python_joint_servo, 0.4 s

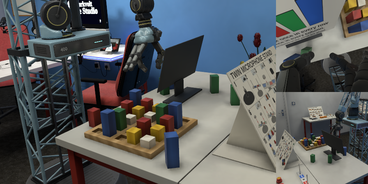R joints -63 27 -36 139 32 14 105, 467 203 960, 17 -5 -98, -26 -97 1, 50, tips 0 -37 176, 30 124 157, 0 36 178, -30 119 162. Torso joints 569. Camera 1394 -862 1302, -66 68 -31, 73 67 -7
arm.servo_j([-1.102, 0.465, -0.627, 2.421, 0.558, 0.250, 1.839])
arm.gripper.move(0.050)
arm.move_thumb(0.000, -0.037, 0.176)
arm.move_index(0.030, 0.124, 0.157)
arm.move_middle(0.000, 0.036, 0.178)
arm.move_ring(-0.030, 0.119, 0.162)
torso.move(0.569)

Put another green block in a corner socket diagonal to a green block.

arm.servo_j([-1.270, 0.610, -0.645, 2.328, 0.656, 0.237, 2.036])
arm.move_index(0.030, 0.124, 0.158)
arm.move_ring(-0.030, 0.122, 0.159)
